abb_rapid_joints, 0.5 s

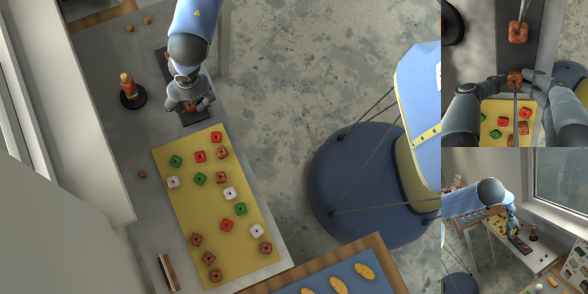R joints 112 33 -126 110 -63 9 -29, 724 -186 42, 0 -1 -100, -98 -21 0, 24, tips 0 -24 176, 15 23 178, -15 23 177. Torso joints 623. Base. Camera 717 325 1342, -4 -28 -96, -99 15 0
MoveAbsJ [112.0,33.4,-125.5,110.2,-62.8,8.9,-28.8], vmax, fine, tool0;
g_MoveTo 24.0;
Set_thumb [0.0,-23.9,176.0];
Set_index [15.2,22.6,178.1];
Set_middle [-15.2,22.6,177.5];
Set_torso [623.2];
Set_base [0.0,0.0,0.0];

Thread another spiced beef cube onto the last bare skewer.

g_MoveTo 30.5;
Set_thumb [0.0,-27.9,176.6];
Set_index [15.2,26.5,178.6];
Set_middle [-15.2,26.4,177.8];
Set_base [-0.2,0.1,0.0];
